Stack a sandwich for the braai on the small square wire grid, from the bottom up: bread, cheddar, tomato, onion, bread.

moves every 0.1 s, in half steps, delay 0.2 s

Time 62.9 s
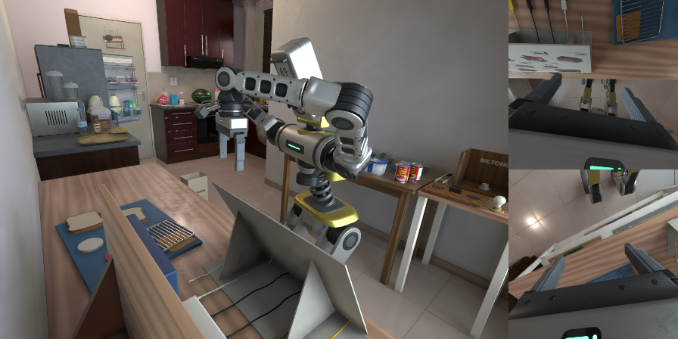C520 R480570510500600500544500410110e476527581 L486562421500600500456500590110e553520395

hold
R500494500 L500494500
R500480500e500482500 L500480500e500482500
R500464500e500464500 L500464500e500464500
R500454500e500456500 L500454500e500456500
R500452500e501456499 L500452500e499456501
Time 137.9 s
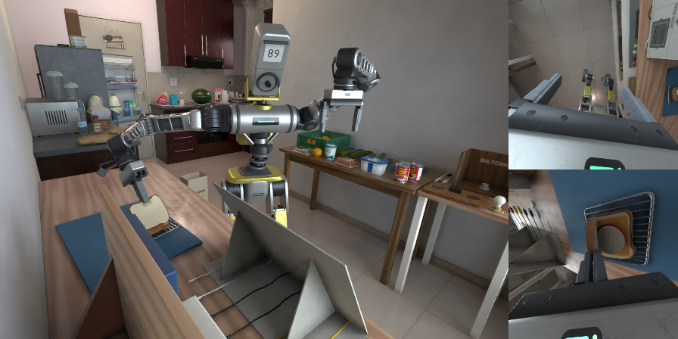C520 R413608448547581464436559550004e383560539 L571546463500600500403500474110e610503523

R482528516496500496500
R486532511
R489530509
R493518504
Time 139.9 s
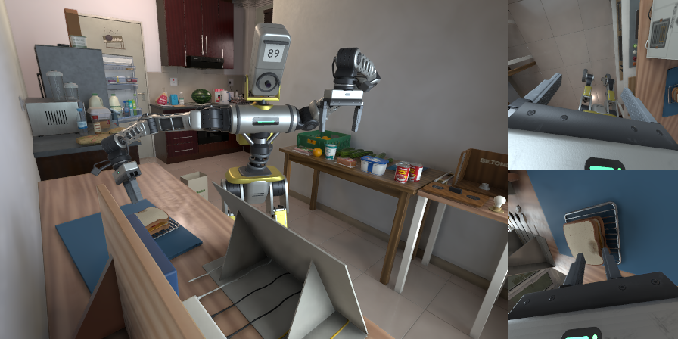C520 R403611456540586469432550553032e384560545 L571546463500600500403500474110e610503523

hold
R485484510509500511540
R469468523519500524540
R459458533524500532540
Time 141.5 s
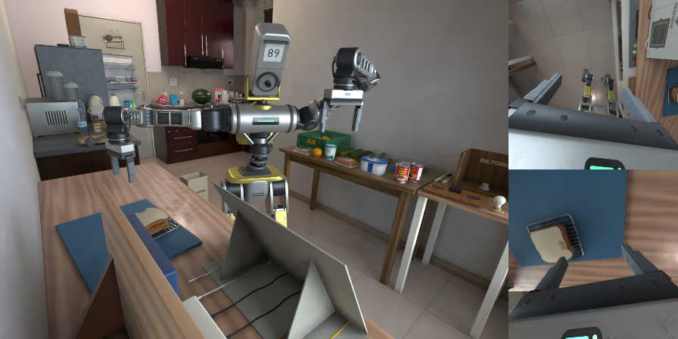C520 R388594467500600500421500562100e383551538 L571546463500600500403500474110e610503523

hold
hold
hold
hold
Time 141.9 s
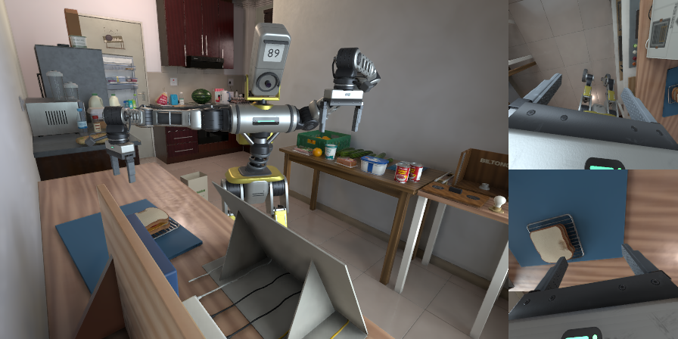C520 R388594467500600500421500562100e383551538 L571546463500600500403500474110e610503523

hold
hold
hold
hold
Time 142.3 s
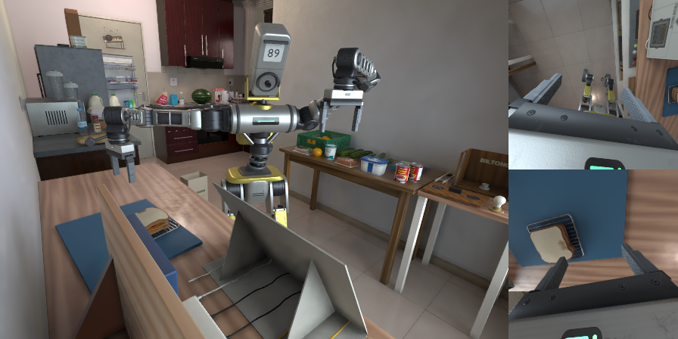C520 R388594467500600500421500562100e383551538 L571546463500600500403500474110e610503523

done
